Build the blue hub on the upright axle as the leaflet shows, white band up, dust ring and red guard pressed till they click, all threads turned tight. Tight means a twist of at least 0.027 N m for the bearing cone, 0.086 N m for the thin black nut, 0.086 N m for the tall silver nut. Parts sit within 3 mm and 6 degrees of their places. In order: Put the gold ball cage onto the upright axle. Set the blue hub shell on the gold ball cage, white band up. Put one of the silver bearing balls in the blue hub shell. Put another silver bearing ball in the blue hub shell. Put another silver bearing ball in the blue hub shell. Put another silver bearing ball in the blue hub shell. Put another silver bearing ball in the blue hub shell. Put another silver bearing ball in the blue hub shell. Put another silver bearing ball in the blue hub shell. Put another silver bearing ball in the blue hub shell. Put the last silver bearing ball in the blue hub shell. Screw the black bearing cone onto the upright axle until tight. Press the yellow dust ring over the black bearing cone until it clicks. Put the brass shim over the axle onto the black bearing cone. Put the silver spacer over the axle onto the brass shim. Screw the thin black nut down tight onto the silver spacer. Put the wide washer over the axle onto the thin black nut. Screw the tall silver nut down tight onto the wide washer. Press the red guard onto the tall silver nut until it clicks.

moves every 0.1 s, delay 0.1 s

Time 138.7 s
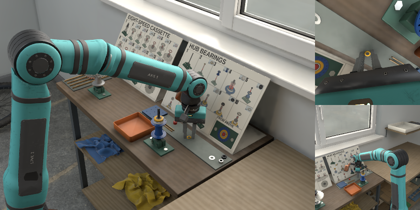C533 R527723530500600500401500514020

R500500500500500500497
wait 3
R499500499
hold
hold
R499486499
R498470499
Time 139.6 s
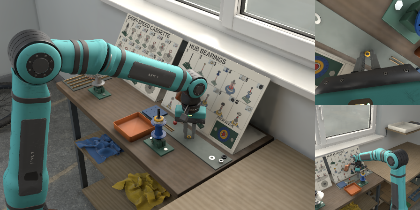C533 R527723530500600500401500514017

R495448498
R490433496
R484426494
R478424492
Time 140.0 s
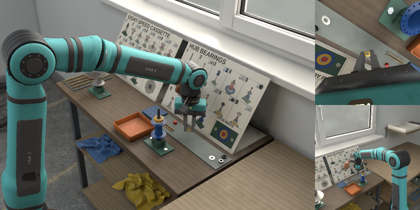C533 R527712530500600500401500514017

R468428488
R459434484
R448445480
R442458477
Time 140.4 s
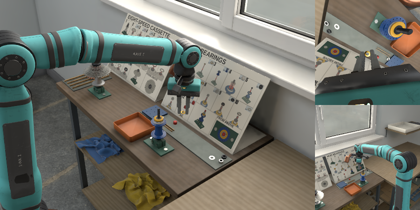C533 R519690527500600500401500514017

R444475478
R452490481
R468498488
R482501493
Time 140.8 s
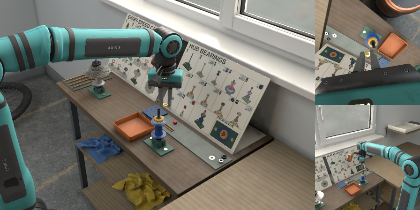C533 R502680521500600500401500514017

hold
hold
hold
hold
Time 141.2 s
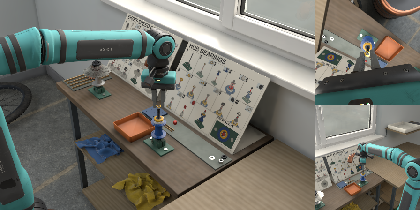C533 R498681519500600500401500514017

R499503500
R499508500
R499512500
R499514500
R499518499
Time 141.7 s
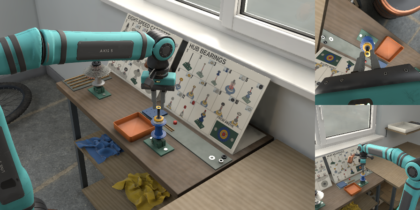C533 R498682519500600500401500514017

R499523499
R499525499
R499522500
R499514500
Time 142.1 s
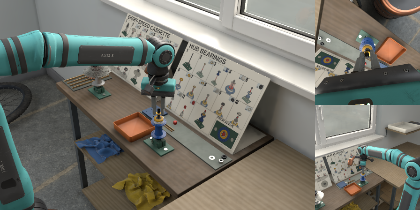C533 R498689519500600500401500514017

hold
hold
hold
R499501499500500500512
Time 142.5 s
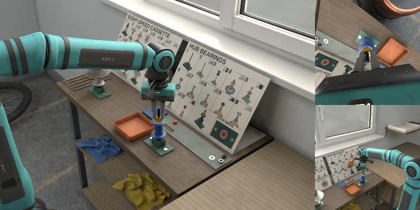C533 R498692519500600500401500514017

hold
hold
hold
hold
hold
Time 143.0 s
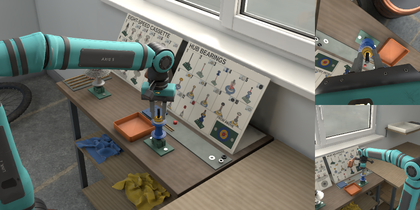C533 R498692519500600500401500514029

R499487500
R500473500500499500500
R503457498500497500500
R508449495500496500500
R522457489500494500500
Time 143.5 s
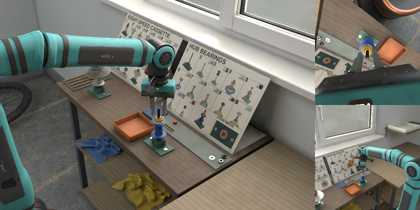C533 R498687519500600500401500513029

R537473482500493500500
R551494476500491500500
R560512473500490500500
R562524471500489500500
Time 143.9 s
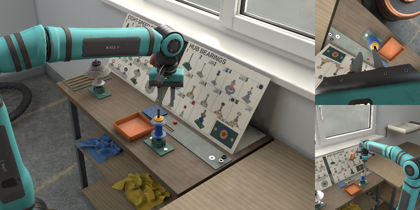C533 R507677515500600500400500506029

R562532471500490499500
R560538471499492499500
R558542472499495499500
R556546473
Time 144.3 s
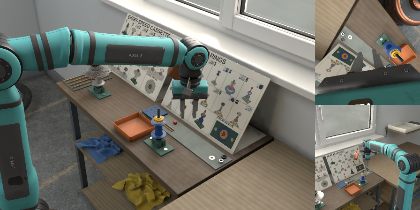C533 R525685507500600501400500496029

R555549475
R551552477
R546554479
R536551483
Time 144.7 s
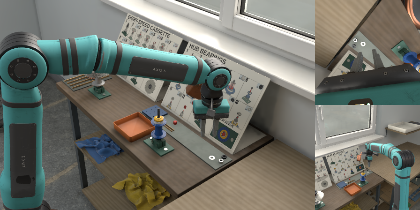C533 R542699499500600500400500494029

R525544488
R513529493
hold
R501505499
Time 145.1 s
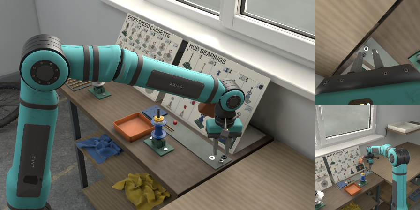C533 R552714494500600500400500494029

hold
hold
hold
hold
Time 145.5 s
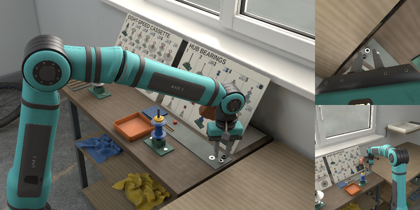C533 R552715494500600500400500494029

hold
hold
R499498501
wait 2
R499507500
R499515500
R499520500
R499518500
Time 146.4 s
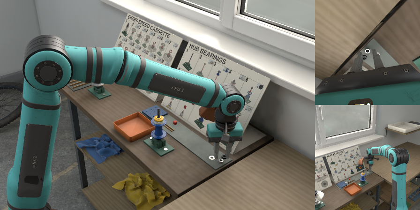C533 R553718494500600500400500494029

R499511500
R499505500
hold
hold
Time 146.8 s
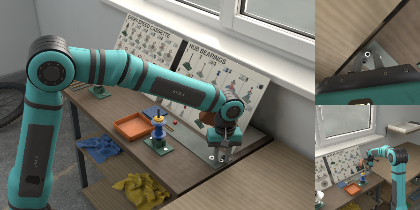C533 R553722494500600500400500494029

hold
R499499500500499500483
hold
hold
hold
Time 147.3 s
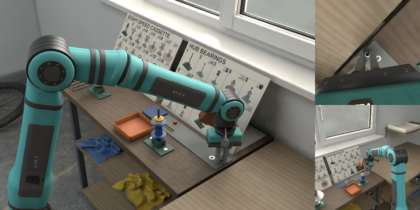C533 R553722494500600500400500493014

hold
R499498500500500500497
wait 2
R497486501
R493473503
R485457507
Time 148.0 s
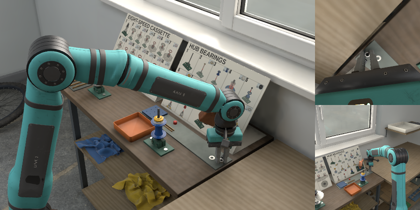C533 R552721494500600500400500493015

R475447511
R465444516
R456444519
R450449522
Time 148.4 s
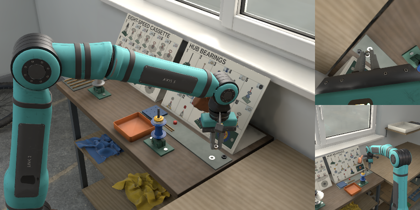C533 R546706497500600500400500493015

R446453524
R443458525
R440461526
R439464527
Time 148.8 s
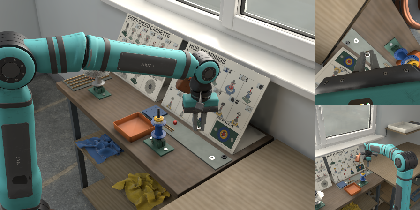C533 R530692505500600499400500493015

R438467527
R437471527
R438475527
R445482524
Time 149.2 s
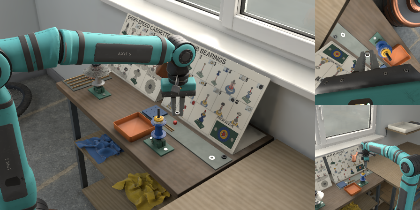C533 R512683513501600499400500493015

R455489519
R471496512
hold
hold
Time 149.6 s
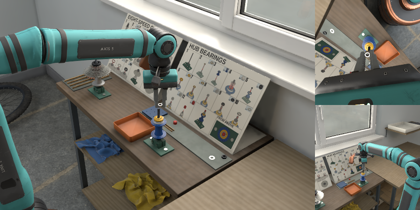C533 R499680519500600499400500493015

R497499501
hold
hold
R499503500
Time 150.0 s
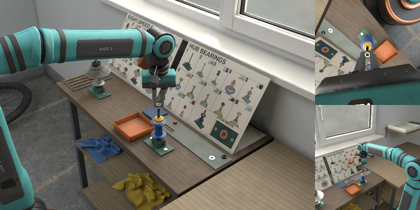C533 R498680519500600500400500493015

R499507499
R499511499
R499514499
R499519500
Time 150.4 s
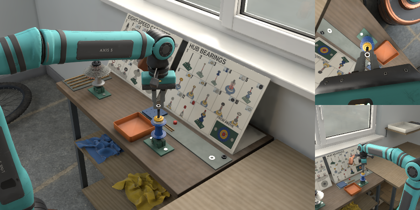C533 R498682519500600500400500493015

R499525500
R499525500
R499521500
R499513500
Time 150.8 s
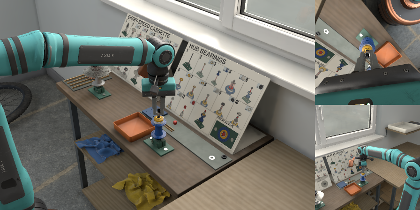C533 R498689519500600500400500493015

hold
hold
hold
R499500499500500500512
hold
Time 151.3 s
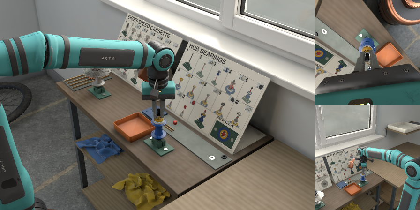C533 R498691519500600500400500493015

hold
hold
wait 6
R500486499
R501472499500498500500
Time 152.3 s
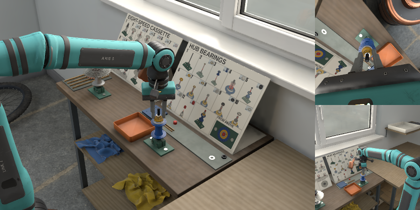C533 R498691519500600500400500493027

R504457498501495500500
R511452496500491500500
R526462491500486500500
R543477486500482500500
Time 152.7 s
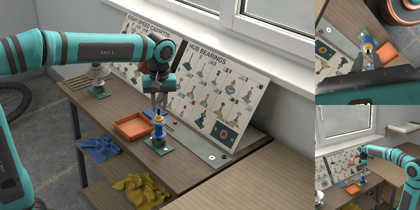C533 R499682519500600500401500489027

R556497482500479500500
R564513480500477500500
R565525479500477500500
R565533479500478499500
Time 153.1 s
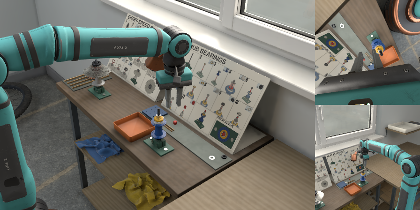C533 R513678514500600500405500470027

R563538480500483499500
R562542480499488499500
R559545481
R557548482
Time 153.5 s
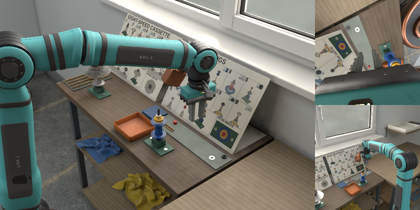C533 R533688508500600501413500451027

R554551483
R548553485
R538551488500500499500
R526544492
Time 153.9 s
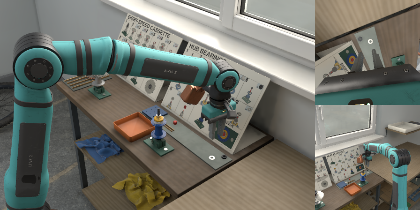C533 R549703503499600500414499449027

R514529495
hold
hold
hold
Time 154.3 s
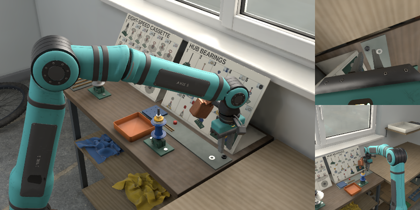C533 R556715501500600500414500449027

R499500500
hold
hold
hold
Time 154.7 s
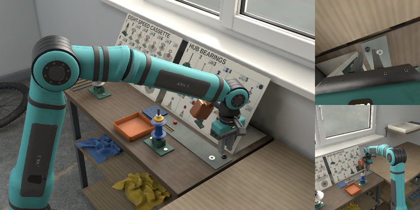C533 R556715501500600500414500449027

R499498501
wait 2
R499507501
R499516501500499500500
R499521501
R499520500
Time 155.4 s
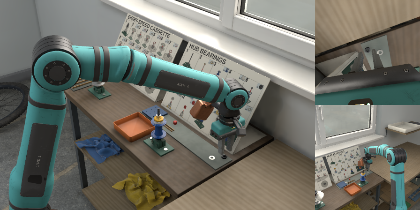C533 R556717501500600500414500449027

hold
R498506500
hold
hold
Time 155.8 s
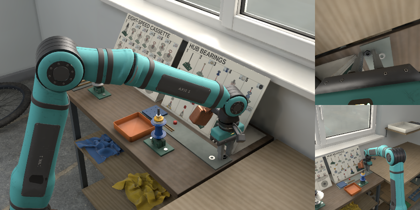C533 R556722501500600500414500448027

hold
hold
R499498500500500500474
hold
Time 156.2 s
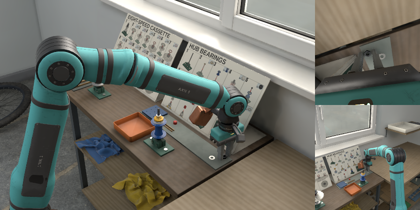C533 R556723501500600500414500448023

hold
hold
R499499500
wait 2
R497486501500499500500
R493473502500496500500
R483456505500489500500
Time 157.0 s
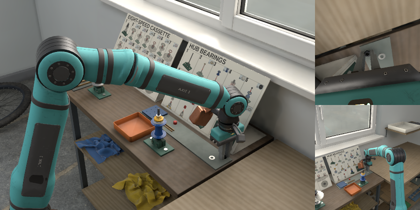C533 R556722501500600500415500448016

R473446508500481500500
R461443511500472500500
R453444514500464500500
R446449516500456500500
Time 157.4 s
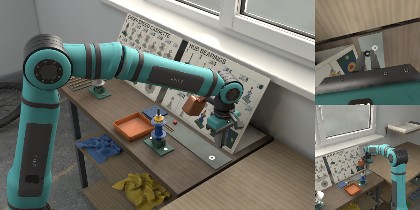C533 R550709503500600500424500436016

R442453517500451500500
R439458518500449500500
R437461519500448500500
R435464519500450500500
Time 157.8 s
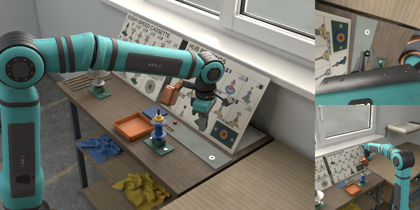C533 R534694508501600500461500408016

R434467519499453501500
R433471520499460501500
R434475520500468501500
R441483517500478501500
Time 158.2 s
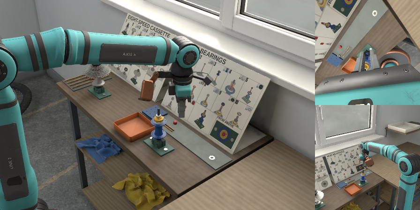C533 R515684514501600500511500401016

R452490513501486500500
R469495508
R483498505
hold
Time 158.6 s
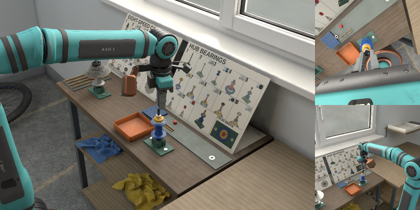C533 R499680519501600500530500405016

hold
hold
hold
R499504499
R499509499
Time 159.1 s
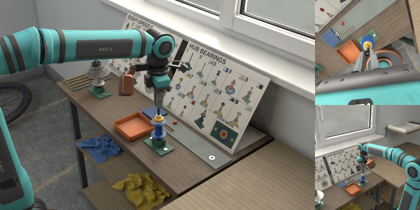C533 R498680519500600500531500405016

R499515499
R499518499
R500519500
R500518500
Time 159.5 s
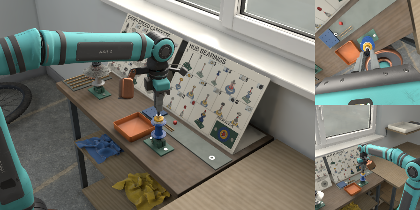C533 R498684519500600500531500405016

R500513500
hold
R499502500
R499501500500500500500
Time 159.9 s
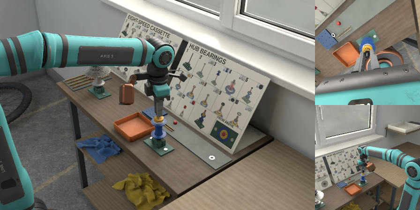C533 R498688519500600500531500405016

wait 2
R499500500500523500500
R499500500500546500500
R499500500500567500500
R499500500500576500500
